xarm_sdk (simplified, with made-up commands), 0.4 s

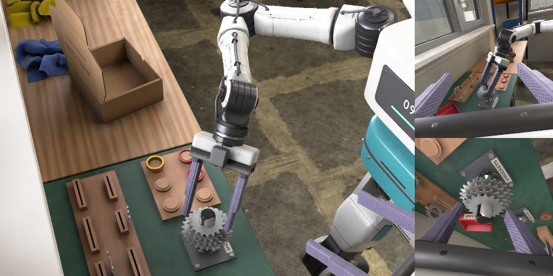R 517 -101 107, 44 37 -82, -66 75 -1, 83. L 398 145 329, 35 -93 -14, -94 -35 -4, 128. Camera 819 542 1099, -29 -62 -73, -91 42 0
right.set_servo_cartesian([517.2, -100.5, 107.3, -179.1, 35.1, -138.4])
right.set_gripper_position(551)
left.set_servo_cartesian([398.3, 144.8, 328.7, -163.9, -81.5, -85.6])
left.set_gripper_position(850)

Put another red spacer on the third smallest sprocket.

right.set_servo_cartesian([508.1, -127.9, 129.4, -167.4, 29.8, -117.2])
left.set_servo_cartesian([398.1, 144.8, 328.8, -163.8, -81.5, -85.7])
